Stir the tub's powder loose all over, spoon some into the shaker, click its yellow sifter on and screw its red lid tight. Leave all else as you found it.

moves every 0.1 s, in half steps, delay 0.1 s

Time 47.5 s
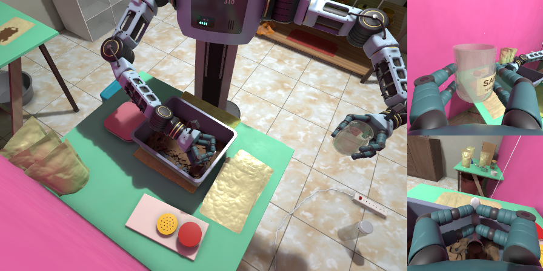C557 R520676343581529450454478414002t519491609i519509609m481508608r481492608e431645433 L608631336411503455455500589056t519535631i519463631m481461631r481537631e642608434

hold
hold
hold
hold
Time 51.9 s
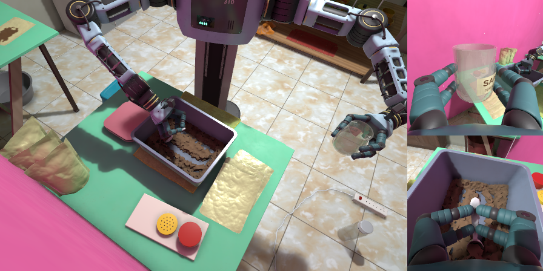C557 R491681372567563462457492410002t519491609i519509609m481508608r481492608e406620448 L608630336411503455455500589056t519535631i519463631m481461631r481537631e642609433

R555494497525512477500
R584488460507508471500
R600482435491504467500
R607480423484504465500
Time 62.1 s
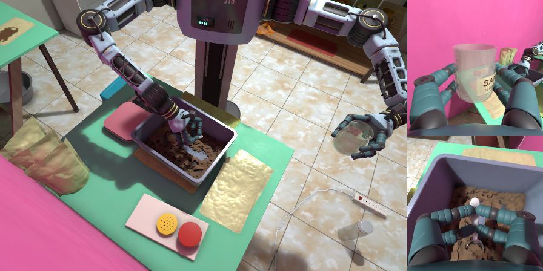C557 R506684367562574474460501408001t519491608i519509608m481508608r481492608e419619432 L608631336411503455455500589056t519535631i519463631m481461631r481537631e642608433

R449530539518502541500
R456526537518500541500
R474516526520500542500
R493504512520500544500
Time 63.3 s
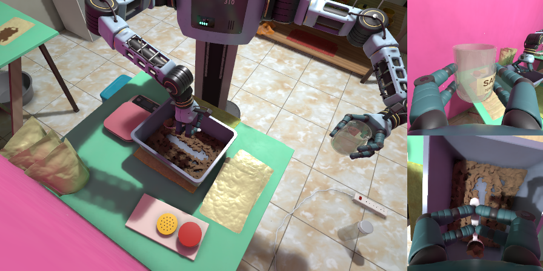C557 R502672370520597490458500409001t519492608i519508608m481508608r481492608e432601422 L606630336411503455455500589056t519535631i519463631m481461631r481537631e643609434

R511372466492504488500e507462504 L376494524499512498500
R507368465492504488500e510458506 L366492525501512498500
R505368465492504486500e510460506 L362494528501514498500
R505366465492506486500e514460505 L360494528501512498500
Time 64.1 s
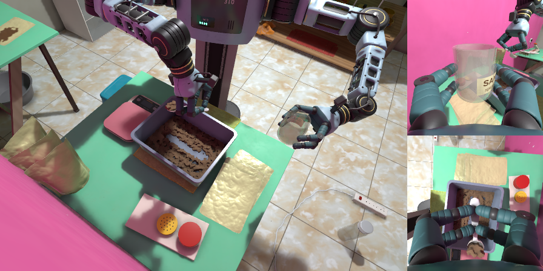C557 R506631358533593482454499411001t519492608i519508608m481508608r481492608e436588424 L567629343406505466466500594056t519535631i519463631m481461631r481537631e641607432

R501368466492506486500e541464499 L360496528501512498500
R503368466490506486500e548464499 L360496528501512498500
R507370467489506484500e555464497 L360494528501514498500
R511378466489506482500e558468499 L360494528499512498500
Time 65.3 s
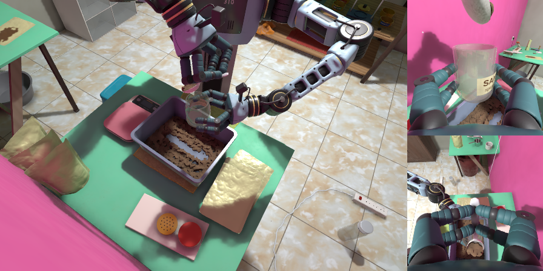C557 R515588342554575462443500418001t519492608i519508608m481508608r481492608e449578423 L504628353401508486486500599056t519535631i519463631m481461631r481537631e617603406

L491498505500500500500
hold
hold
hold
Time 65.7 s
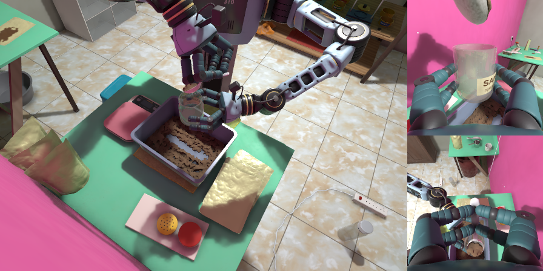C557 R515587342555574462443500418001t519492608i519508608m481508608r481492608e449579423 L501628354401508487487500599056t519535631i519463631m481461631r481537631e615603405

hold
hold
R499500504
hold
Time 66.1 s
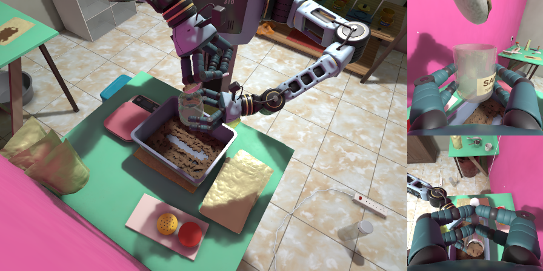C557 R515588342555574462443500418001t519492608i519508608m481508608r481492608e449579423 L501628354401508487487500599056t519535631i519463631m481461631r481537631e615603405

hold
hold
hold
R494496508493500491500
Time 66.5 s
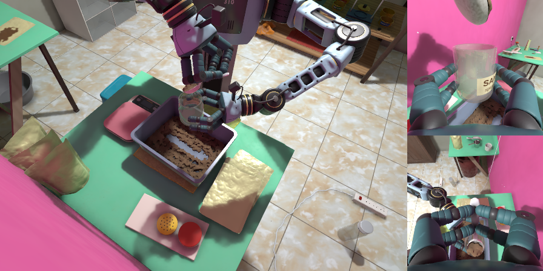C557 R515588342555574462443500418001t519492608i519508608m481508608r481492608e449579423 L501628354401508487487500599056t519535631i519463631m481461631r481537631e615603405

R487492512487500483500
R476486519476500467500
R466482526469498455500
R458486535464498446500e366568547
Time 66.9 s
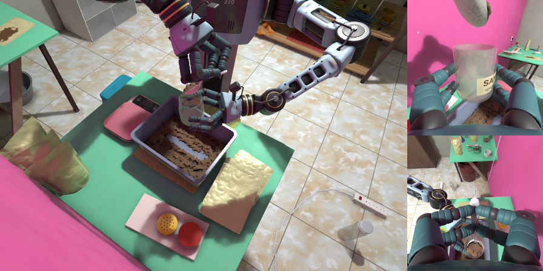C557 R514587343558570459442500418001t519492608i519508608m481508608r481492608e441581425 L501628354401508487487500599056t519535631i519463631m481461631r481537631e615603405

R452492538461498440500
R450498539459498441500
R452504538461498442500
R454510536462498446500
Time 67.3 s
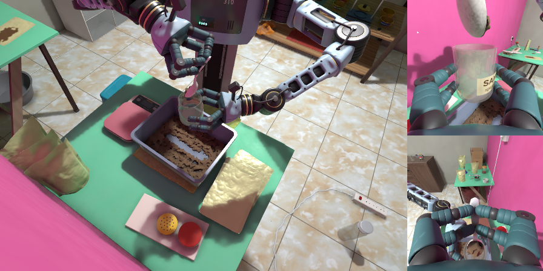C557 R508585348576537447443500418000t519492608i519508608m481508608r481492608e421592433 L501628354401508487487500599056t519535631i519463631m481461631r481537631e615604405

R456514535465500447500
R458520535465500447500
R459526532463500448500
R459532530463500450500
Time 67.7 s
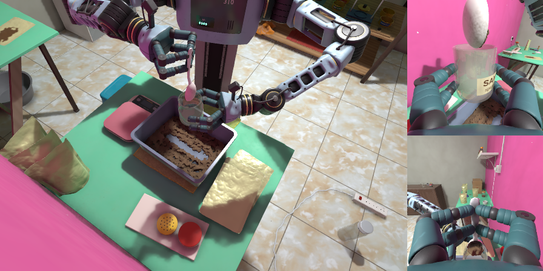C557 R501585352582507443443500418000t519492608i519508608m481508608r481492608e410608441 L501628354401508487487500599056t519535631i519463631m481461631r481537631e615603405

R459536526466500451500t500503499i500496498m500496498r500503498
R464534520472500458500t500502499i500497498m500497498
R469528515476502465500
hold
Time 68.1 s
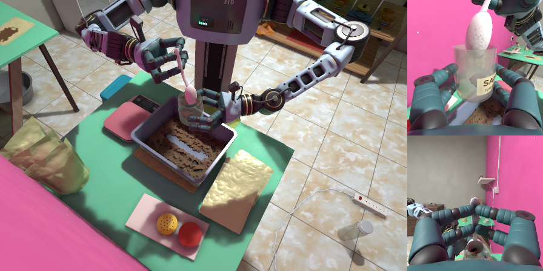C557 R495590358579472446444500417000t519492608i519508608m481508608r481492608e412635446 L501628354401508487487500599056t519535631i519463631m481461631r481537631e615603405

R489508505
hold
hold
R501500502499500498500
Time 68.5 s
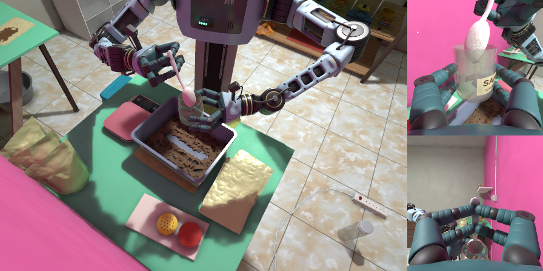C557 R492592359576462447443500418000t519492608i519508608m481508608r481492608e417646448 L501628354401508487487500599056t519535631i519463631m481461631r481537631e615603405

hold
hold
hold
hold
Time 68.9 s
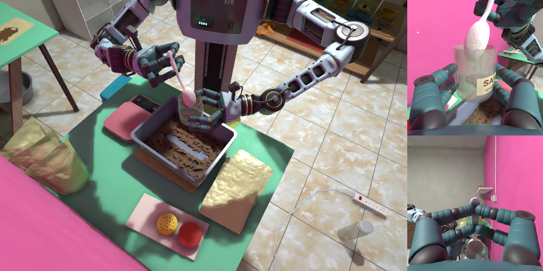C557 R492592359576461447443500418000t519492608i519508608m481508608r481492608e417647448 L501628354401508487487500599056t519535631i519463631m481461631r481537631e615604405

hold
R510484499507500511500
R519468493515498523500
R529448486528498540500
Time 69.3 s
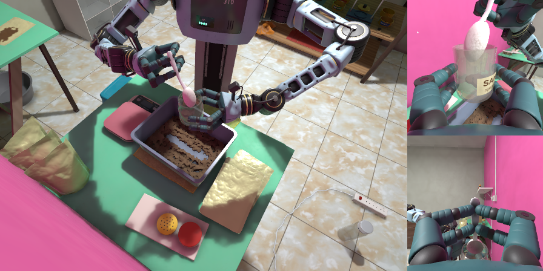C557 R492592358576461447443500418000t519492608i519508608m481508608r481492608e417646448 L501628354401508487487500599056t519535631i519463631m481461631r481537631e615604405

R533438478535500553500e454298463
R538436471544502562500e488294456 L511498501e498498499
R540442466549504572500 L527498499500498500500
R538474467549502574500 L556500493500496500500
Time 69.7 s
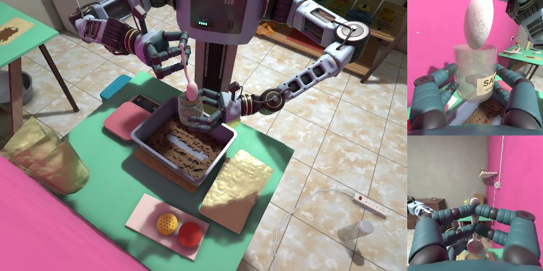C557 R499584355583490445445500416000t519492608i519508608m481508608r481492608e410619441 L501628354401508487487500599056t519535631i519463631m481461631r481537631e615603405

R528534480540498564500 L590500488500492500500
R515594494530494550500 L620502483501490502500
R506638507520488536500e508512490 L635502479499488502500
R499658513516486529500 L640502480499486502500
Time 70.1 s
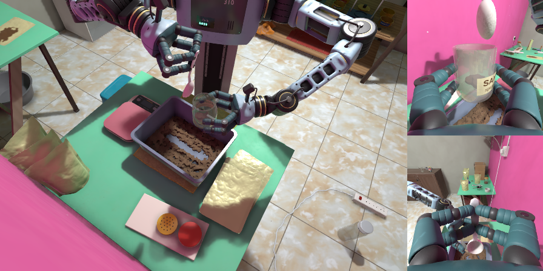C557 R504587351580531449446500416000t519492608i519508608m481508608r481492608e416602434 L513628352402508483483500599056t519535631i519463631m481461631r481537631e622603410

R498666515513484523500 L641502478499486502500
R500668515512484522500 L644502479501486502500
R503666510511486518500 L646504478501488502500
R511660503508488514500e510552491 L645502477501488502500
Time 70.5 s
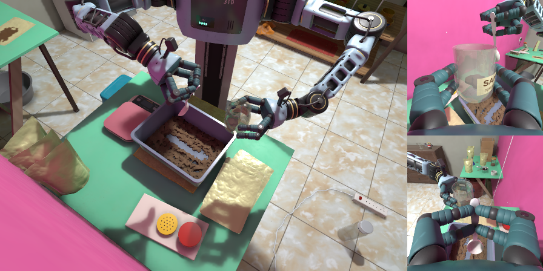C557 R504610353579544457452499412000t519492608i519508608m481508608r481492608e415608434 L532628349403506476476500597056t519535631i519463631m481461631r481537631e633604420

R519652495 L643502477500488500500
R527646486503496503500 L631502478500488500500
R532642481499498498500 L606502485500490500500
R533640476 L574500490
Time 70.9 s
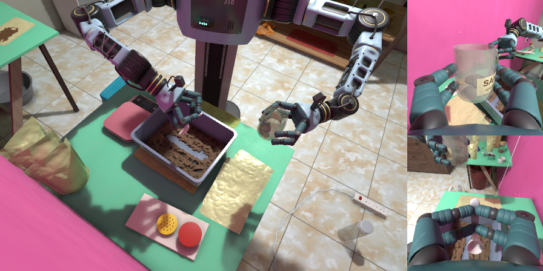C557 R507638352578552464458500409000t519492608i519508608m481508608r481492608e417617433 L558629344405505469469500595056t519535631i519463631m481461631r481537631e640606429

R532638479 L540500495
R526634482501502502500e543558484
R520630488502502506500e542550486
R504618501506502513500e529532492
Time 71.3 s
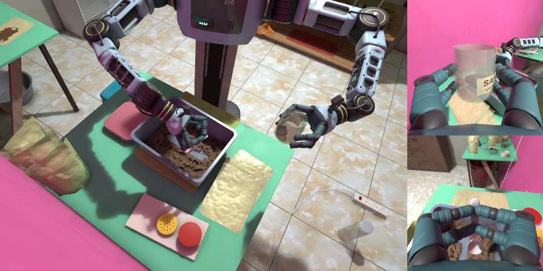C557 R512661348579551465459500409000t519492608i519508608m481508608r481492608e424628430 L568629343406505466466500594056t519535631i519463631m481461631r481537631e642607432

R481600520508502523500e508510498
R457578539513500534500e486480502
R436556555518500541500
R424542564520500544500
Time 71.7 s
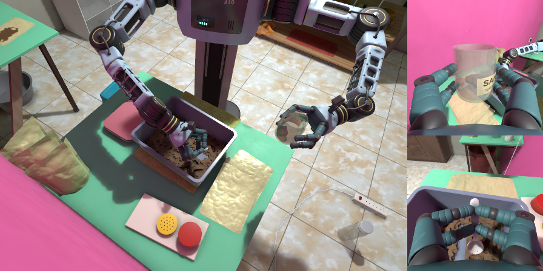C557 R511678350573560467459500409000t519492608i519508608m481508608r481492608e426631429 L568630342406505466466500594056t519535631i519463631m481461631r481537631e642606432

R423536565520500544500
R427534560520500542500
R435530551519500540500t500503498i500496497m500496497r500504497
R446528544519500538500
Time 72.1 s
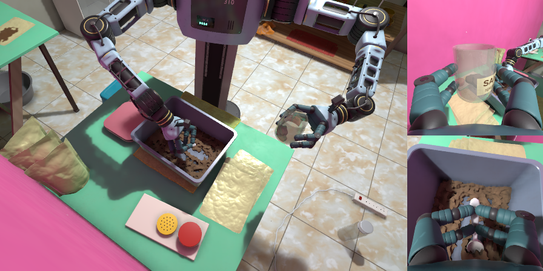C557 R499686360557578474459500409000t519492608i519508608m481508608r481492608e420624432 L568629343406505466466500594056t519535631i519463631m481461631r481537631e642607432

R456524537519500538500t500504498i500495497m500495497r500505497
R471518529519500540500i500494496m500494496r500506496
R488508516520500544500
R503490503520500542500t500504497i500493495m500493495r500507495e561466450
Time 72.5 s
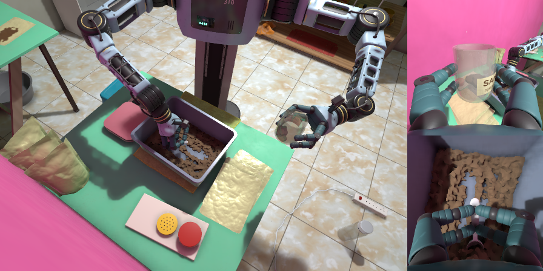C557 R491690366539590482459500409000t519493608i519508608m481508608r481492608e420620431 L567629343406505466466500594056t519535631i519463631m481461631r481537631e642607432

R518460491515500533500e563460451
R527432484508500523500e555454460
R532408479503500510500
R533394478500500500500
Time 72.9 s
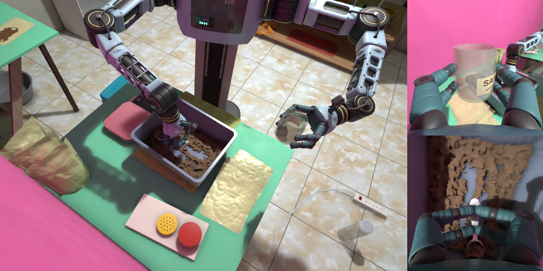C557 R492686366520598491459500409000t519493608i519507608m481507608r481493608e428614424 L568630342406505466466500594056t519535631i519463631m481461631r481537631e642606432

R533384476496502493500
R531380477495502491500
R527376476495502489500e517456493
R523374477494502487500e515452496
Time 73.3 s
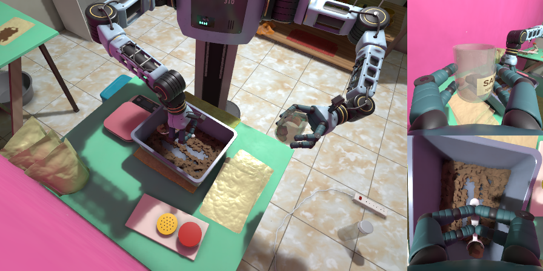C557 R497672362521597490458500409000t519493608i519507608m481507608r481493608e432608422 L568629343406505466466500594056t519535631i519463631m481461631r481537631e642606432

R519370478492504488500
R517368479492506488500
R515368479492506488500
R515368479492506486500 L491498505
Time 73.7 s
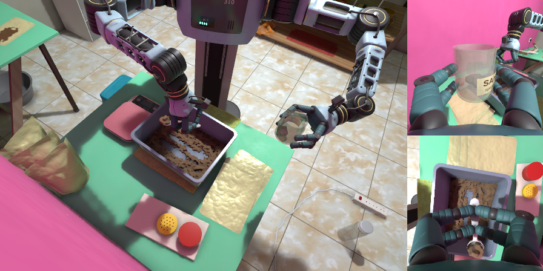C557 R501649357527595486456499410000t519493608i519507608m481507608r481493608e434600422 L568629343406505466466500594056t519535631i519463631m481461631r481537631e642606432

R515368479492504486500 L473498507498502501500
R513368480492506486500e527454501 L445496511500504500500
R511368480492506488500e534450501 L409494517500508500500e481486468
R512368482492506486500e537448500 L382494522499510498500
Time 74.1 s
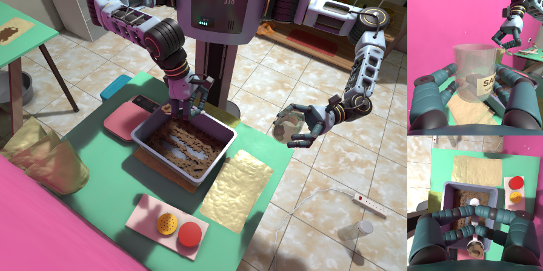C557 R504628354534592482454499411000t519493608i519507608m481507608r481493608e437594421 L564629343406505467467500594056t519535631i519463631m481461631r481537631e641606431

R514366482492504486500 L362494528499512498500
R513370480490506486500 L357496529499514498500
R517372479489506484500 L354496528501514498500
R525388477486510481500 L354494528501514498500
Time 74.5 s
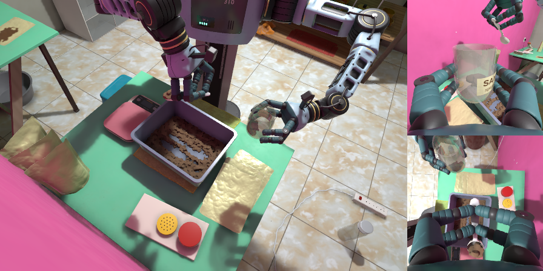C557 R506607350540589477451500413000t519493608i519507608m481507608r481493608e443586422 L545629346404506473473500596056t519535631i519463631m481461631r481537631e636604424

R536408473484512473500 L352494528501514498500
R540434472481512470500 L353494530499512498500
R537456475482512472500 L354494528499512498500
R526474482486508479500 L368496526499512498500
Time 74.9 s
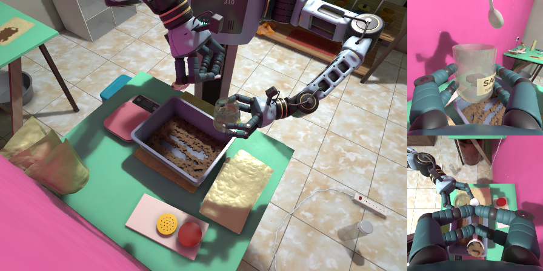C557 R512591345549581468446500416000t519493608i519507608m481507608r481493608e450581422 L522628350402507481481500598056t519535631i519463631m481461631r481537631e627603414

L392496522
R506494498496502493500 L426496516500506500500
L460496511
hold
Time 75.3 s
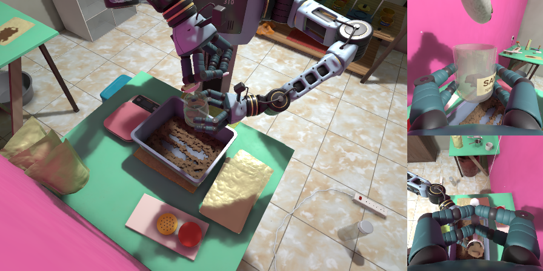C557 R515587342555575462443500418000t519493608i519507608m481507608r481493608e449582422 L503628354401508486486500599056t519535631i519463631m481461631r481537631e617603406

L495498504
hold
hold
hold
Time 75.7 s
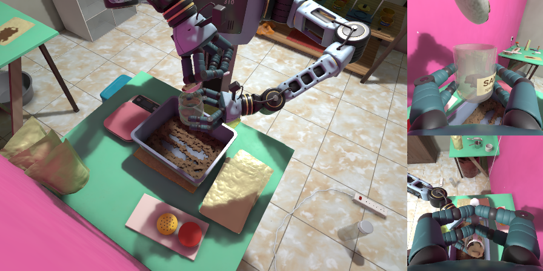C557 R515587343555574462443500418000t519493608i519507608m481507608r481493608e449582422 L501628354401508487487500599056t519535631i519463631m481461631r481537631e615604405

R494496508494500493500
R489492511487500485500e449514510
R476486519477500469500e406532520
R466484528469500455500
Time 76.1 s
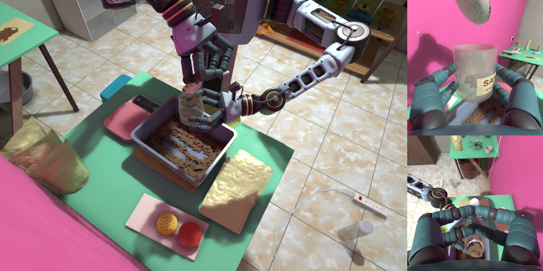C557 R515587343557572460443500418000t519493608i519507608m481507608r481493608e446583422 L501628354401508487487500599056t519535631i519463631m481461631r481537631e615604405

R456488535464500444500
R450492539461500440500
R449498539461498440500
R452502538461498442500
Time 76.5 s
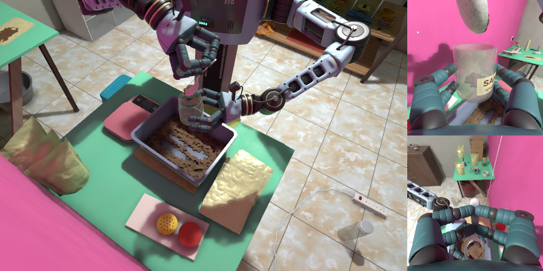C557 R510585347572546449442500418000t519493608i519507608m481507608r481493608e426593428 L501628354401508487487500599056t519535631i519463631m481461631r481537631e615604405

R454508538462498446500
R456514535463498448500
R455520533463498448500
R457526533463498448500
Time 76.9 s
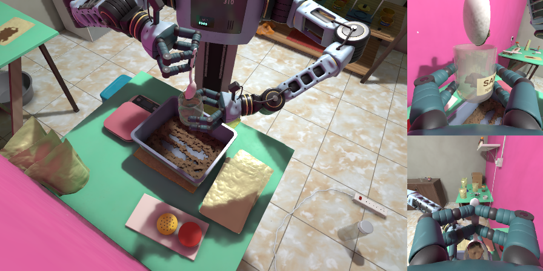C557 R503585352582512443443500418000t519493608i519507608m481507608r481493608e412609437 L501628354401508487487500599056t519535631i519463631m481461631r481537631e615604405

R459532530463500448500
R460536528465502449500
R465532522471502456500
R469526515478502467500
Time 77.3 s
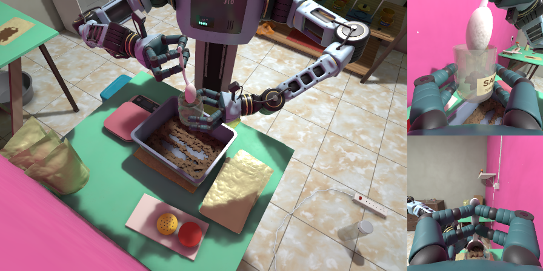C557 R497588357581478445444500417000t519493608i519507608m481507608r481493608e411631444 L501628354401508487487500599056t519535631i519463631m481461631r481537631e615604405

R480516510486502479500
R489510505
hold
hold
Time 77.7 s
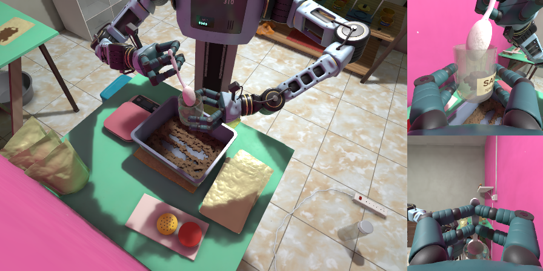C557 R492591359576462447443500418000t519493608i519507608m481507608r481493608e418648448 L501628354401508487487500599056t519535631i519463631m481461631r481537631e615604405

hold
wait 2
R502498501
hold
hold
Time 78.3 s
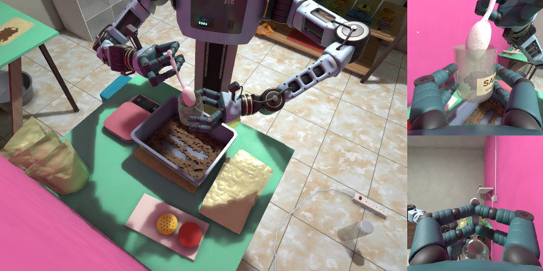C557 R492592359576461447443500418000t519493608i519507608m481507608r481493608e419649448 L501628354401508487487500599056t519535631i519463631m481461631r481537631e615604405

hold
hold
R508486500504500507500
R515474496511500518500
R528454488522498533500
